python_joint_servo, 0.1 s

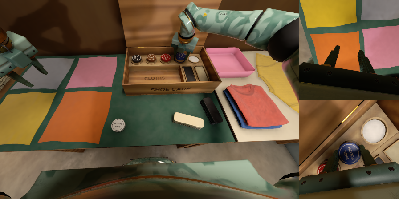R joints 110 25 -103 69 -126 90 -130, 697 -205 829, 27 -15 -95, -50 -87 0, 55. L joints 147 70 -121 120 -125 118 -104, 460 377 941, 7 21 -98, 94 -35 -1, 50. Torso joints 185. Base. Head -3 60. Camera 205 -3 1199, 50 -2 -87, -5 -100 0
right.servo_j([1.913, 0.431, -1.805, 1.200, -2.208, 1.566, -2.262])
right.gripper.move(0.055)
left.servo_j([2.571, 1.214, -2.120, 2.100, -2.188, 2.062, -1.815])
left.gripper.move(0.050)
torso.move(0.185)
base.move(0.000, 0.000, 0.000)
head.move(-0.046, 1.049)

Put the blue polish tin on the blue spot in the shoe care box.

right.servo_j([1.902, 0.430, -1.806, 1.199, -2.212, 1.556, -2.255])
right.gripper.move(0.047)
head.move(-0.046, 1.047)
